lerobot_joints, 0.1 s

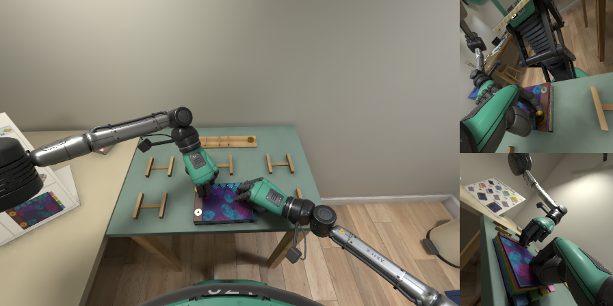R joints -7 42 -33 111 -65 19 88, 360 -33 37, 35 55 -75, 38 65 66, 0, tips 14 49 121, 23 53 127, 3 53 126, -13 47 122, -27 49 109. L joints 66 33 -85 81 106 -84 -103, 386 86 45, 0 1 -100, 84 55 0, 0, tips 3 -50 116, 23 -57 124, 6 -54 123, -10 -43 56, -22 -42 51. Torso joints 334. Base. Head 0 48. Camera 96 -2 566, 64 0 -77, 0 -100 0
{"right_j1.pos": -6.5, "right_j2.pos": 41.8, "right_j3.pos": -33.3, "right_j4.pos": 110.7, "right_j5.pos": -64.8, "right_j6.pos": 18.8, "right_j7.pos": 88.1, "right_grip.pos": 0, "right_thumb_x.pos": 14.2, "right_thumb_y.pos": 49.4, "right_thumb_z.pos": 121.2, "right_index_x.pos": 22.7, "right_index_y.pos": 53.0, "right_index_z.pos": 126.5, "right_middle_x.pos": 3.4, "right_middle_y.pos": 52.6, "right_middle_z.pos": 126.5, "right_ring_x.pos": -12.7, "right_ring_y.pos": 46.9, "right_ring_z.pos": 121.6, "right_little_x.pos": -27.4, "right_little_y.pos": 48.9, "right_little_z.pos": 109.3, "left_j1.pos": 66.0, "left_j2.pos": 32.9, "left_j3.pos": -85.1, "left_j4.pos": 81.2, "left_j5.pos": 106.2, "left_j6.pos": -84.5, "left_j7.pos": -103.2, "left_grip.pos": 0, "left_thumb_x.pos": 3.3, "left_thumb_y.pos": -50.0, "left_thumb_z.pos": 115.6, "left_index_x.pos": 23.0, "left_index_y.pos": -56.8, "left_index_z.pos": 123.6, "left_middle_x.pos": 5.9, "left_middle_y.pos": -54.0, "left_middle_z.pos": 123.2, "left_ring_x.pos": -10.1, "left_ring_y.pos": -43.0, "left_ring_z.pos": 55.8, "left_little_x.pos": -21.9, "left_little_y.pos": -41.7, "left_little_z.pos": 50.6, "t1.pos": 333.6, "forward.pos": 0.0, "left.pos": 0.0, "turn_left.pos": 0.0, "pan.pos": -0.1, "tilt.pos": 47.8}

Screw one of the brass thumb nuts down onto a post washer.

{"right_j1.pos": -5.7, "right_j2.pos": 41.6, "right_j3.pos": -34.2, "right_j4.pos": 109.0, "right_j5.pos": -65.2, "right_j6.pos": 18.9, "right_j7.pos": 88.7, "right_grip.pos": 0, "right_thumb_x.pos": 15.9, "right_thumb_y.pos": 48.1, "right_thumb_z.pos": 122.4, "right_index_x.pos": 20.9, "right_index_y.pos": 44.2, "right_index_z.pos": 123.5, "right_middle_x.pos": 4.1, "right_middle_y.pos": 46.3, "right_middle_z.pos": 124.3, "right_ring_x.pos": -12.7, "right_ring_y.pos": 46.9, "right_ring_z.pos": 121.6, "right_little_x.pos": -27.4, "right_little_y.pos": 48.8, "right_little_z.pos": 109.3, "left_j1.pos": 66.2, "left_j2.pos": 32.7, "left_j3.pos": -85.0, "left_j4.pos": 80.3, "left_j5.pos": 106.2, "left_j6.pos": -84.9, "left_j7.pos": -103.8, "left_grip.pos": 0, "left_thumb_x.pos": 17.7, "left_thumb_y.pos": -60.7, "left_thumb_z.pos": 112.1, "left_index_x.pos": 21.2, "left_index_y.pos": -43.8, "left_index_z.pos": 118.6, "left_middle_x.pos": 5.2, "left_middle_y.pos": -41.2, "left_middle_z.pos": 117.1, "left_ring_x.pos": -10.2, "left_ring_y.pos": -43.2, "left_ring_z.pos": 55.7, "left_little_x.pos": -21.3, "left_little_y.pos": -41.3, "left_little_z.pos": 50.9, "t1.pos": 333.2, "forward.pos": 0.0, "left.pos": 0.1, "turn_left.pos": 0.0, "pan.pos": -0.3, "tilt.pos": 47.7}
